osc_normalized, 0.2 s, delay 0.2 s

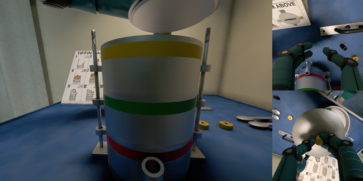R 391 23 277, 1 -1 -100, -69 72 -1, 8, tips 0 -12 146, 12 12 146, -12 14 147. L 562 46 108, 0 1 -100, 6 -100 -1, 23, tips 0 21 145, 12 -20 146, -12 -19 147. Base. Head 16 11. Camera 190 26 152, 94 28 -18, 28 -96 0

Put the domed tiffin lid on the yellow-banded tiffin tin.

[-0.052, 0.034, -0.150, -0.002, 0.010, 0.082, 1.00, 0.000, 0.000, 0.000, 0.000, 0.000, 0.000, 0.000, 0.000, 0.000, 0.000, 0.000, 0.000, 0.000, 0.000, 0.000, 0.63, 0.000, 0.000, 0.000, 0.000, 0.000, 0.000, 0.000, 0.000, 0.000, 0.000, 0.000, 0.000, 0.000, 0.000]
